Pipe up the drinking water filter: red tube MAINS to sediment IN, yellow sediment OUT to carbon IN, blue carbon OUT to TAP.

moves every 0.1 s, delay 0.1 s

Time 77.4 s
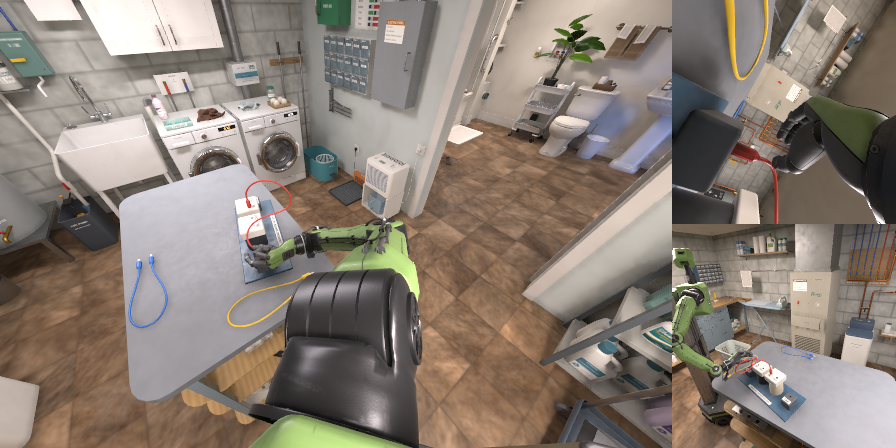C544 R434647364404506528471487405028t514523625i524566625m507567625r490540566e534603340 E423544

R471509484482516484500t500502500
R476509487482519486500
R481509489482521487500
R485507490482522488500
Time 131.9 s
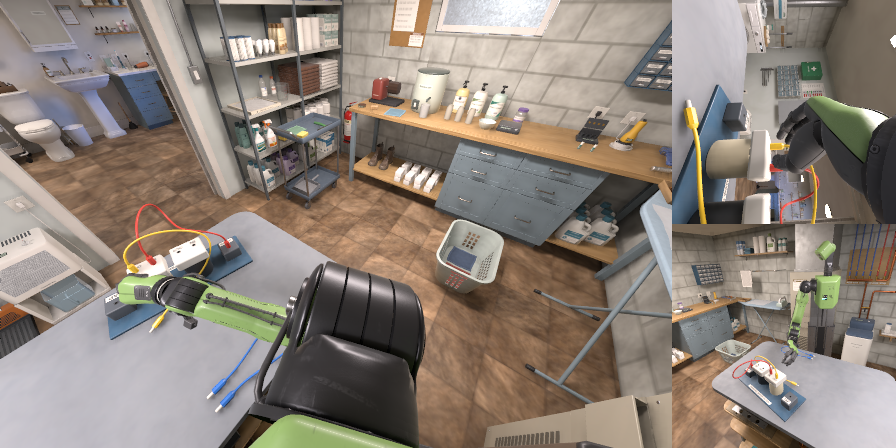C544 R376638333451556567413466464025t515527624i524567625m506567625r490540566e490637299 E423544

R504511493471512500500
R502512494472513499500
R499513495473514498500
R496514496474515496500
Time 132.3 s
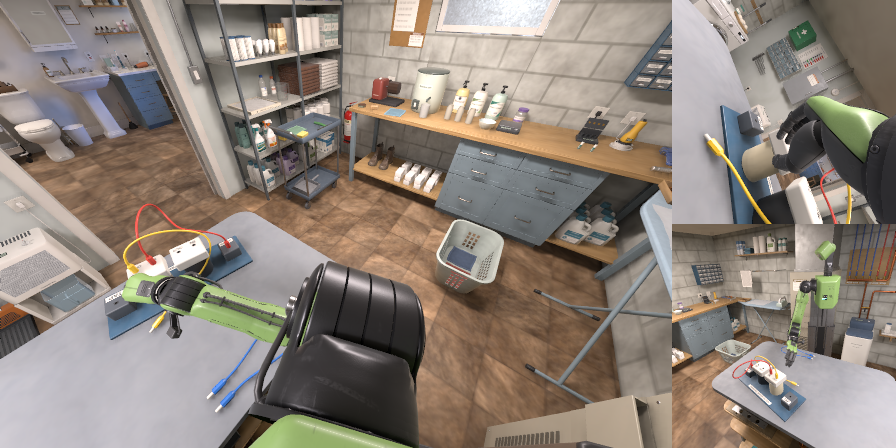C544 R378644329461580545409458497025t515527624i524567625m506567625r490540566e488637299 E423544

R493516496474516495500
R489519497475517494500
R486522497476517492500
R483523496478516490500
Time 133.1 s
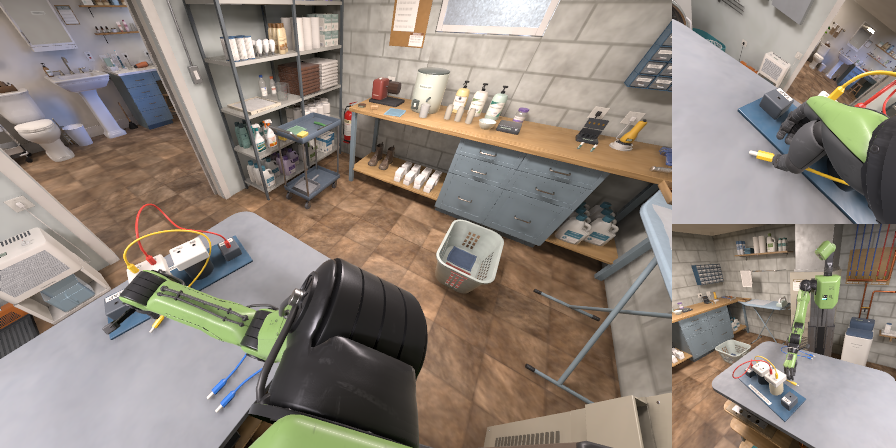C544 R370660324489599497416492553025t515527624i524567625m506567625r490540566e466628296 E423544

hold
hold
hold
R500501500501499499500
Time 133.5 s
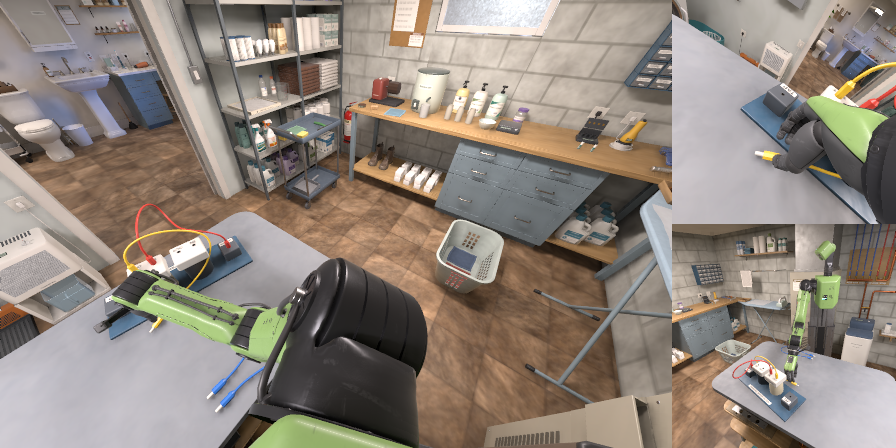C544 R368663323494599491418500557025t515527624i524567625m506567625r490540566e463627296 E423544

R500504499501498499500
R500511500
R500518501
R500519501
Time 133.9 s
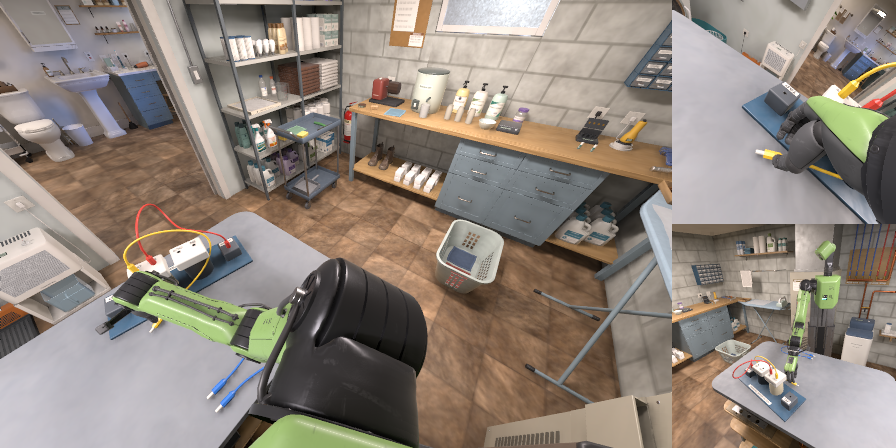C544 R369665323495600492417500555025t515527624i524567625m506567625r490540566e463627296 E423544

R500516501
R501513501
R501509500500500500500
R501507500
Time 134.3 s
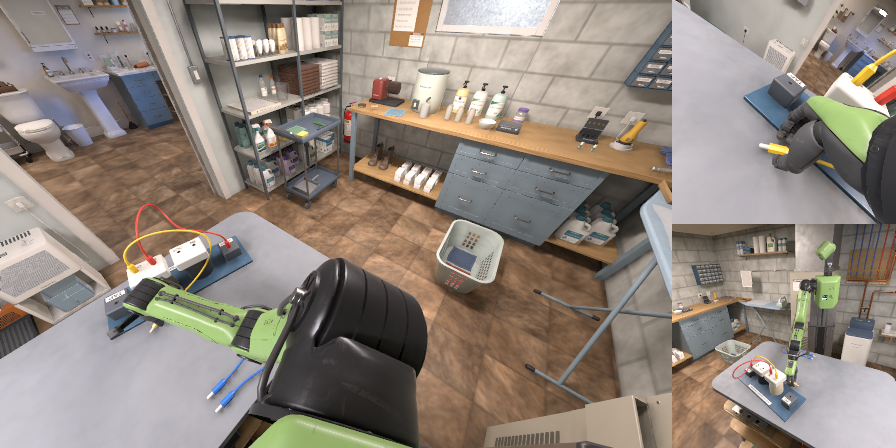C544 R369672323495600492417500555025t515527624i524567625m506567625r490540566e463627295 E423544

R500505500
hold
hold
Rt500504500i500496500m500498501
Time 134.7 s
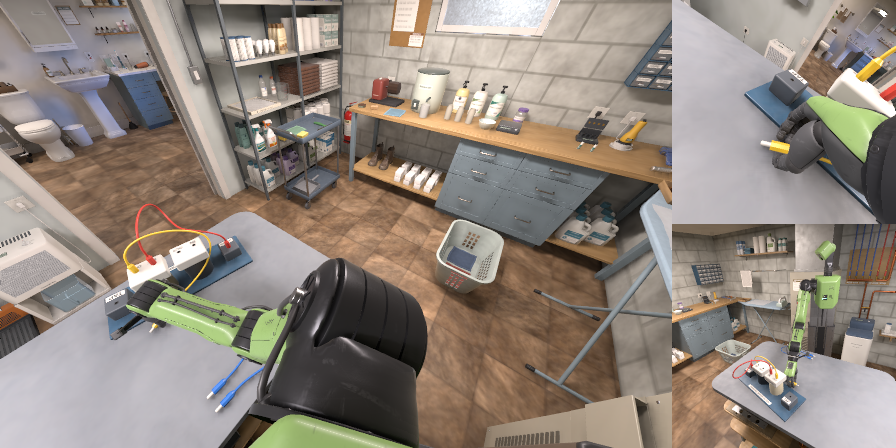C544 R368674323495600492416500555024t515527624i524567625m506566624r490540566e463627296 E423544

Ri500495500m500497501
Rt500504500i500495500m500496501
Rt500504500i500494500m500496500
Rt500504500i500494500m500495500
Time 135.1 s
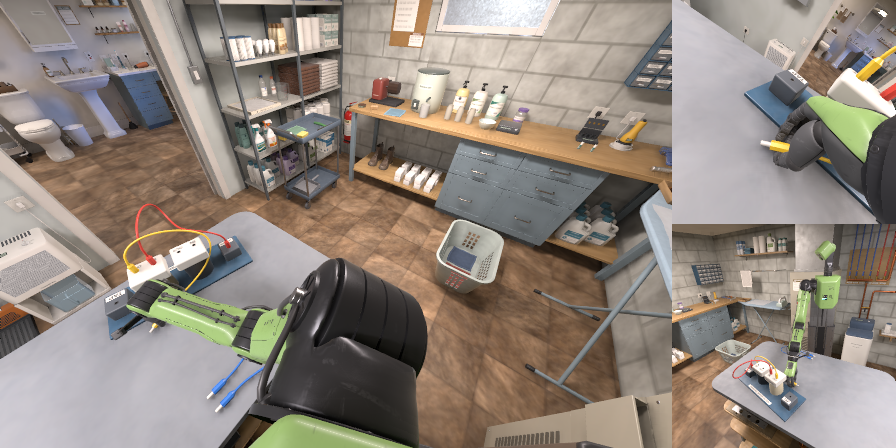C544 R369674323494600492416500555016t515531624i524561626m506563625r490540566e463627295 E423544

Rt500504500i500494500m500495500
Rt500499500i499500499m500495500
Rt501507498i499496498m500498499
Rt502518494i498491497m499495497r500500498
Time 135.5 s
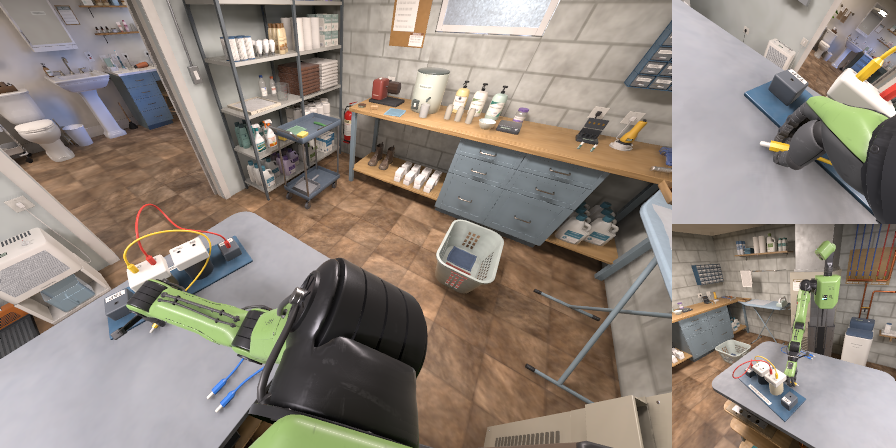C544 R368674323495600492416500555012t515531625i524558626m506559626r490540566e463627296 E423544

Rt503528489i498486495m499491495r500500497
Rt503528488i497485494m499489494r500500497
R500498500i496484494r500500497
R499494500r500500497
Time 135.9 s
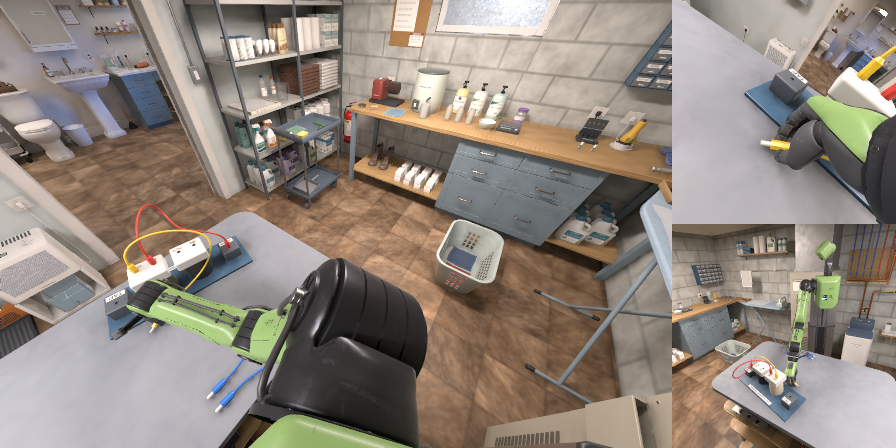C544 R369674323495600492416500555008t515535624i525558626m506558624r490540563e463627295 E423544

R499489499t503519493i498487495m500492497r500500497
R499485499500500500500t503517494m500493497r500501497
R499483499t503518494r500501497
R499481499
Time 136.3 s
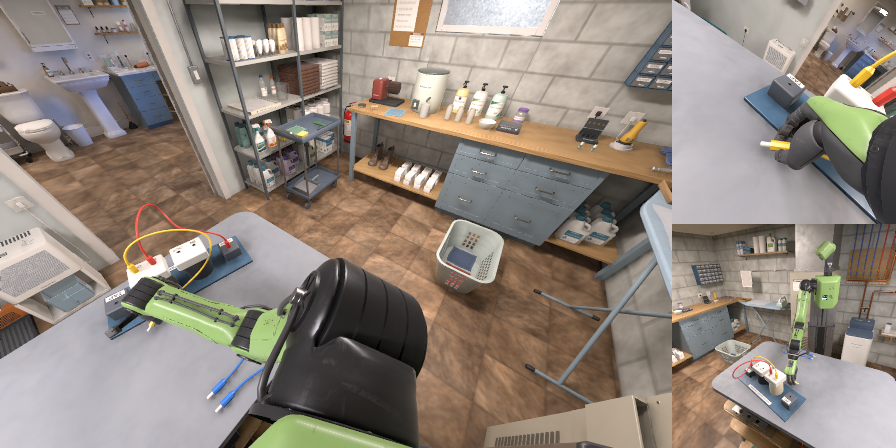C544 R369670323495600492417500555008t514535624i524558626m506558625r490541559e463627295 E423544

R499483499
R499487499i497489496r500501499
R500491499
R500495499
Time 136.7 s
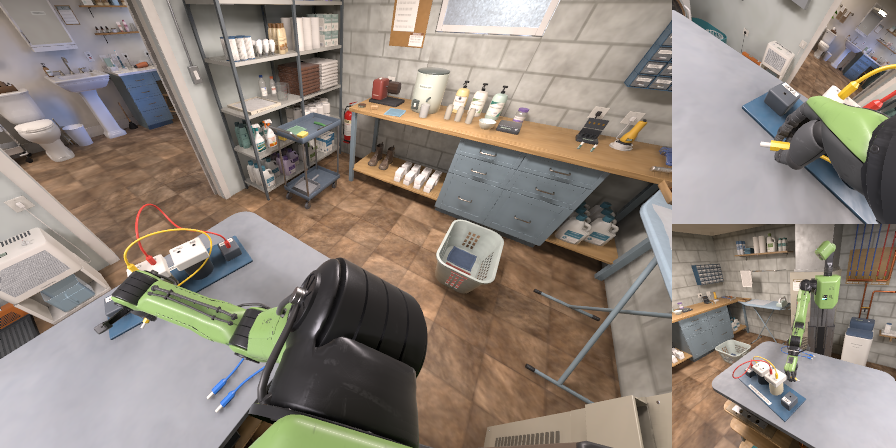C544 R368663322495600492417500555008t514534624i524557626m506558625r490542557e462626296 E423544

R500498500r500501499
hold
hold
hold
R505493499502497497500
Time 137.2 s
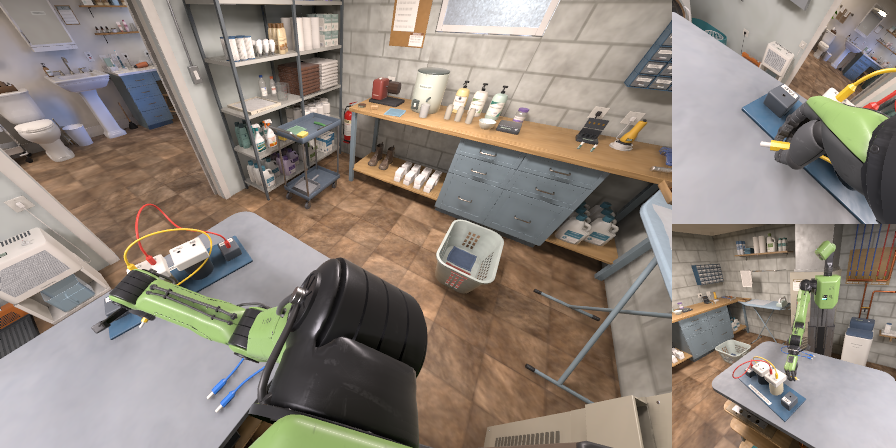C544 R368662322495600492417500555008t514534624i524558626m506558625r490543556e462626296 E423544

R512486498504493493500
R521475500508488490500
R530468505511485488500
R535465514514484490500t505522492i497486495m500491496
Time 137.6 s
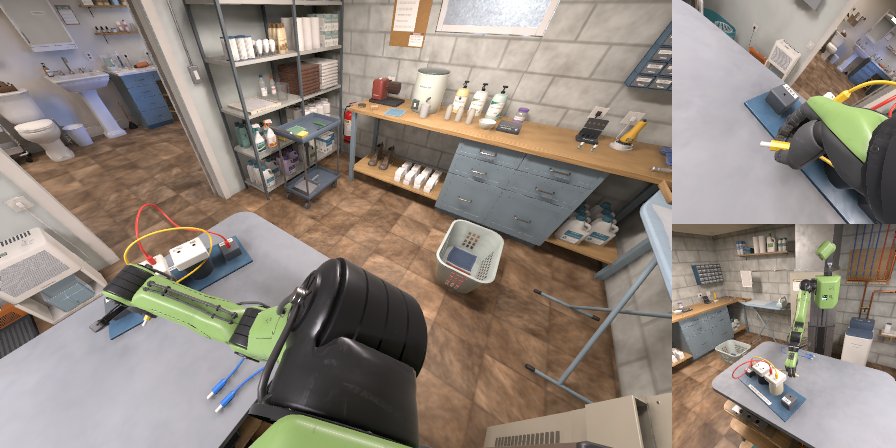C544 R374656322504600498412505547008t514534624i524558626m506558625r490543556e462626297 E423544

R535465523517485493500t505524490i497485494m499490495
R532467533520487498500t505527488i496483493m499489494
R527470540522489502500m499489495
R519473543524490507500t505526489
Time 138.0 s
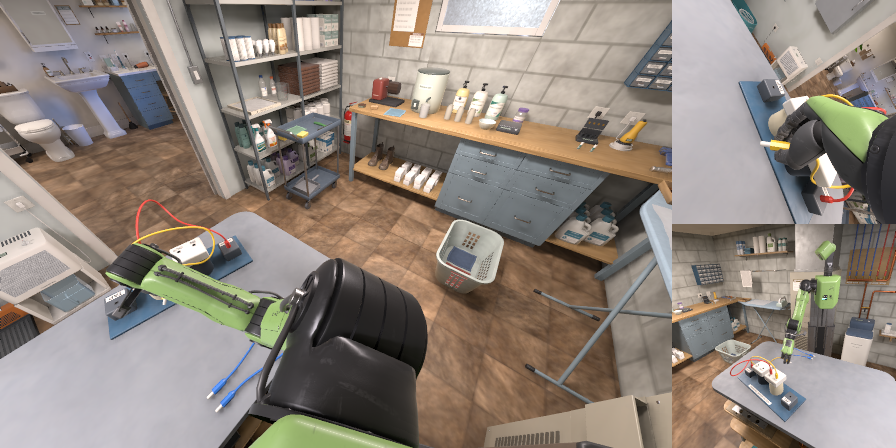C544 R388641333511596525404504528007t515535624i525558626m506558624r490543556e469628304 E423544

R511474543525490510500t502517493i498490496m500493497
R504477539524489511500t502515493i498489495
R499479535524487512500t499492504i501500501m501503503r500497510
R495483530524485512500t499495504i501498501m500501503
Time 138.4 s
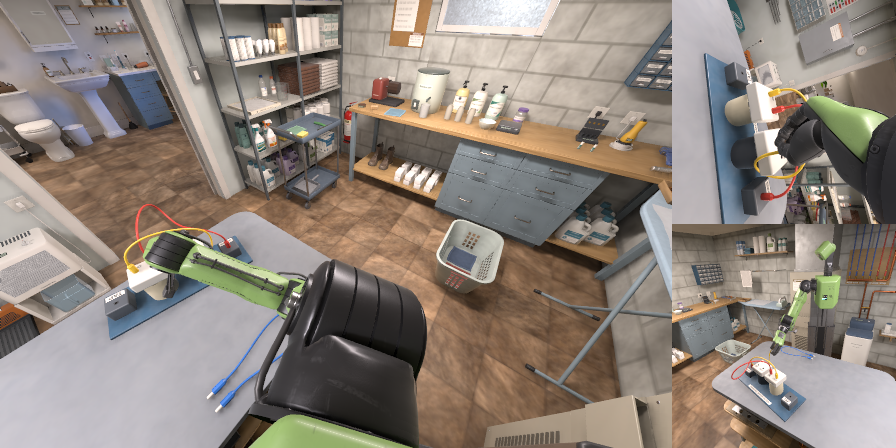C544 R393630351493582557402484511000t516547620i523552624m506551622r490543556e483627316 E423544

R492487525523484511500i500497501m500500503
R494493517516488507500t500502501i500495499m500497501
R497497507507495503500t500504500i499495498m500496500
Rt500505500m500495500
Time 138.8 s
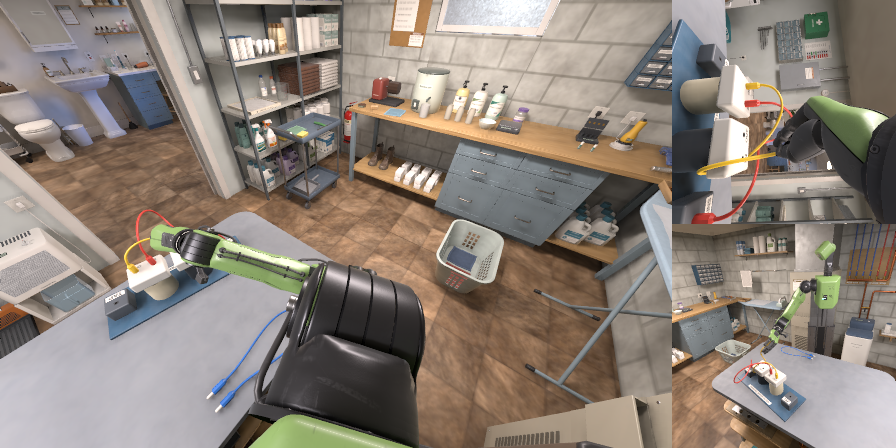C544 R390624362471560575405471486000t515541624i524551626m506552625r490540566e495625324 E423544

Rt500506500
Rt501512496i498496499m500495497r500500499
Rt502525490i496489496m499488493r500500497
Rt503533485i495484493m498484491
